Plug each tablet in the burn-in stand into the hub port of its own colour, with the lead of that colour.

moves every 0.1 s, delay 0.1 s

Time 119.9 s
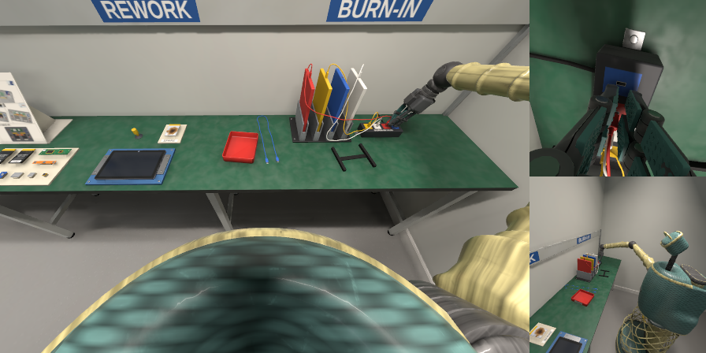C554 R653635430471596507491504400012e657543312

R500509500
R500510499
R500512499
R500513499
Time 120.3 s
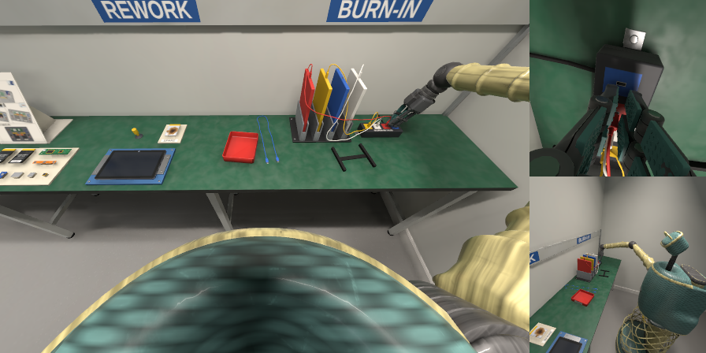C554 R653635430471595507491505400012e657544313

R500514500
R500515500
R500500500500500499500
hold
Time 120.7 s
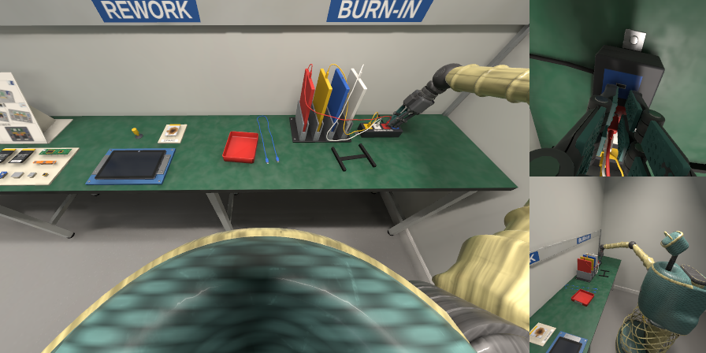C554 R653636430471595507492504400012e657544312

hold
R500499500500501499500
hold
hold
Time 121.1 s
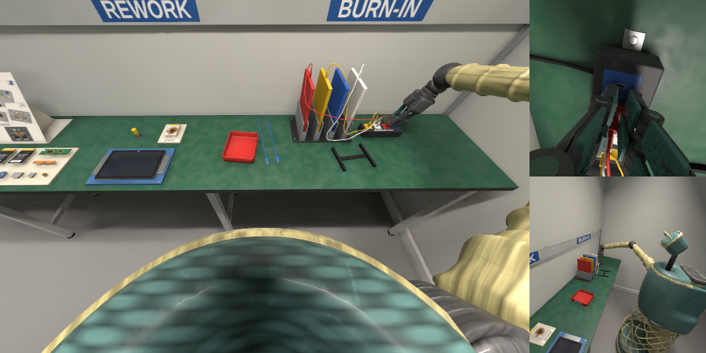C554 R653636430472596506491504400012e657543312

R500497500500500499500
R500496500
R500495500
hold
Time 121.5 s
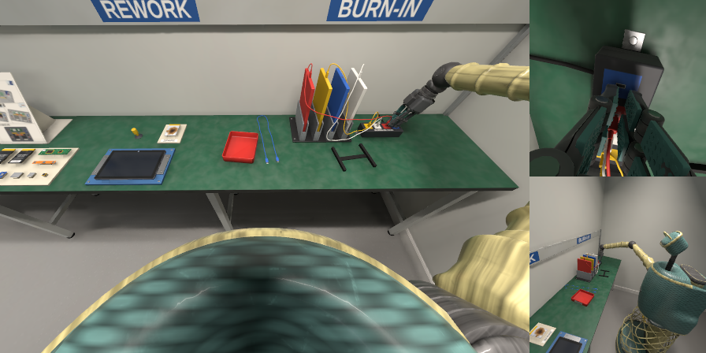C554 R653636429472596506492504400012e656542312

hold
hold
hold
hold
